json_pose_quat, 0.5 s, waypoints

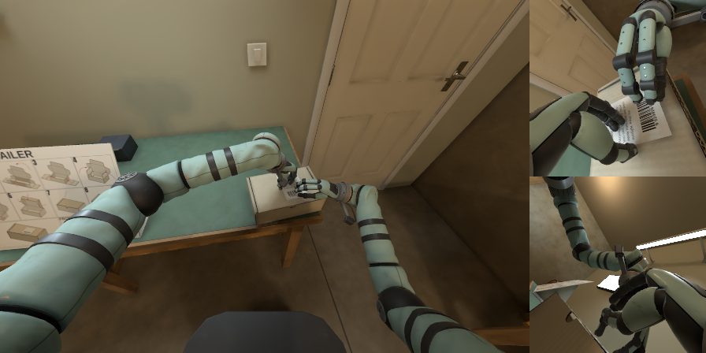R 480 -110 114, 14 90 -42, -3 43 90, 12, tips 18 31 102, 18 55 105, 4 55 105. L 532 -71 90, -5 6 -100, -66 75 8, 30, tips 13 -18 105, 18 -60 105, 3 -60 105. Base. Head 0 40. Camera 146 0 557, 67 0 -74, 0 -100 0
{"right": {"position": [0.480, -0.110, 0.114], "rotation": [0.070, 0.025, 0.841, 0.536], "gripper": 0.012, "thumb": [0.018, 0.031, 0.102], "index": [0.018, 0.055, 0.105], "middle": [0.004, 0.055, 0.105]}, "left": {"position": [0.532, -0.071, 0.090], "rotation": [0.014, 0.353, -0.935, -0.037], "gripper": 0.030, "thumb": [0.013, -0.018, 0.105], "index": [0.018, -0.060, 0.105], "middle": [0.003, -0.060, 0.105]}, "base": [0.000, 0.000, 0.000], "head": [0.000, 0.700]}

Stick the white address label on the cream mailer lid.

{"right": {"position": [0.448, -0.118, 0.108], "rotation": [0.093, 0.113, 0.854, 0.500], "gripper": 0.019, "thumb": [0.013, 0.024, 0.104], "index": [0.018, 0.056, 0.105]}, "left": {"position": [0.534, -0.069, 0.083], "rotation": [0.015, 0.358, -0.933, -0.043], "gripper": 0.035, "index": [0.018, -0.066, 0.106], "middle": [0.003, -0.065, 0.107]}}
